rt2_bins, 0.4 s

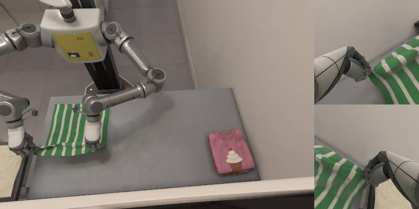R 701 -187 959, 20 5 -98, 98 0 20, 0, tips 18 48 131, 23 63 135, 6 61 135, -11 57 132. L 695 117 960, 21 -5 -98, -98 -2 -21, 0, tips 19 -49 131, 24 -61 135, 7 -59 134, -11 -55 132. Base. Camera 925 396 1844, -44 6 -89, 7 100 3

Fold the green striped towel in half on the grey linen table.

0 106 128 143 128 126 130 255 128 128 128 128 128 128 128 128 128 128 128 128 105 128 143 127 126 127 255 128 128 128 128 128 128 128 128 128 128 128 128 128 128 128
